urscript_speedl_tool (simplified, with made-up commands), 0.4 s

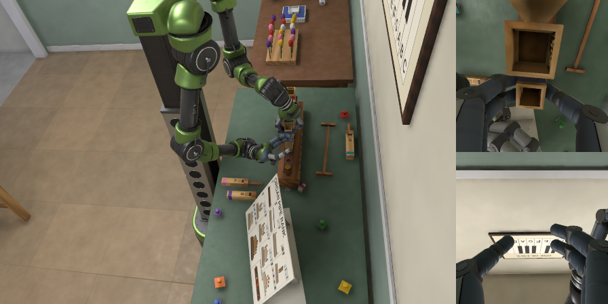R 72 1188 1023, 87 -47 -12, 19 9 98, 47, tips 0 -32 145, 12 32 146, -12 32 147. L 84 1230 1138, -4 100 1, 98 4 -18, 25, tips 0 20 144, 12 -22 146, -12 -22 146. Base. Camera 1481, -11 76 64, 99 14 0

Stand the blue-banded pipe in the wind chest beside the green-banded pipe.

right: speedl(in_tool([0.000, 0.000, 0.000, 0.00, 0.00, 0.00]), a=5)
right: rq_move(160)
right: set_thumb([0.000, 0.000, 0.000])
right: set_index([0.000, 0.000, 0.000])
right: set_middle([0.000, 0.000, 0.000])
left: speedl(in_tool([-0.002, 0.000, 0.002, 0.00, 0.00, 0.00]), a=5)
left: rq_move(193)
left: set_thumb([0.000, 0.077, 0.031])
left: set_index([0.000, -0.068, 0.025])
left: set_middle([0.000, -0.072, 0.026])
set_base([0.000, 0.000, 0.000])
